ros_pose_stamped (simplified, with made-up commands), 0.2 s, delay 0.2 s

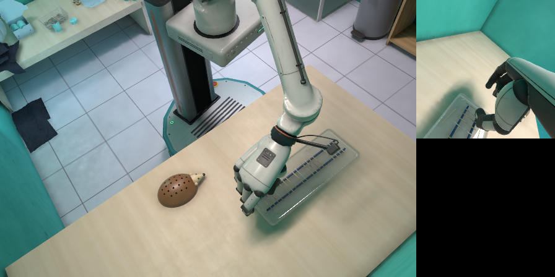R 605 -429 70, 1 -16 -99, -4 -99 16, 38, tips 21 26 167, 21 108 169, 9 62 106, -14 57 93, -30 55 85. Base. Camera 821 -728 954, -44 34 -83, 73 68 -11
pose: {position: {x: 0.6049, y: -0.4292, z: 0.0702}, orientation: {x: 0.997, y: -0.022, z: 0.008, w: 0.079}}
gripper: {position: 0.0383}
thumb: {thumb_x: 0.0212, thumb_y: 0.0255, thumb_z: 0.1669}
index: {index_x: 0.0214, index_y: 0.1082, index_z: 0.1686}
middle: {middle_x: 0.0085, middle_y: 0.0621, middle_z: 0.1059}
ring: {ring_x: -0.0137, ring_y: 0.0572, ring_z: 0.0935}
little: {little_x: -0.0304, little_y: 0.0550, little_z: 0.0847}
base: {forward: 0.0000, left: 0.0000, turn_left: 0.000}

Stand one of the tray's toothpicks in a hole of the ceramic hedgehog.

pose: {position: {x: 0.6050, y: -0.4313, z: 0.0601}, orientation: {x: 0.997, y: -0.022, z: 0.008, w: 0.079}}
gripper: {position: 0.0385}
thumb: {thumb_x: 0.0218, thumb_y: 0.0246, thumb_z: 0.1674}
index: {index_x: 0.0210, index_y: 0.1080, index_z: 0.1687}
middle: {middle_x: 0.0085, middle_y: 0.0621, middle_z: 0.1058}
ring: {ring_x: -0.0138, ring_y: 0.0574, ring_z: 0.0935}
little: {little_x: -0.0301, little_y: 0.0550, little_z: 0.0846}
base: {forward: 0.0001, left: 0.0002, turn_left: 0.000}
